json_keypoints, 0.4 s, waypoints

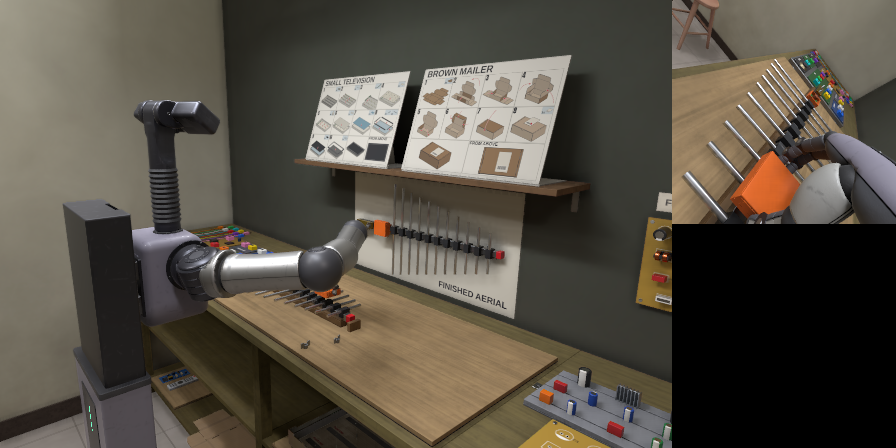R 439 -138 102, -1 0 -100, 0 100 0, 50, tips 12 7 105, 19 69 105, 5 69 105, -8 36 47. Base. Camera -334 -1115 572, 62 75 -22, 77 -64 0
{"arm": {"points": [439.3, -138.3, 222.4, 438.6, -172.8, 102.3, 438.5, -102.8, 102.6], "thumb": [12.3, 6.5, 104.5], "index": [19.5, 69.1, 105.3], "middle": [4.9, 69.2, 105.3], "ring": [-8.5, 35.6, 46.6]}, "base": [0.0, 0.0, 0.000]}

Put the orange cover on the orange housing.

{"arm": {"points": [439.3, -134.8, 223.1, 438.6, -162.4, 103.1, 438.5, -107.1, 103.1], "thumb": [13.7, 23.1, 102.6], "index": [18.9, 60.3, 104.4], "middle": [5.5, 60.3, 103.2], "ring": [-8.4, 35.2, 46.9]}, "base": [0.5, 73.9, -0.003]}
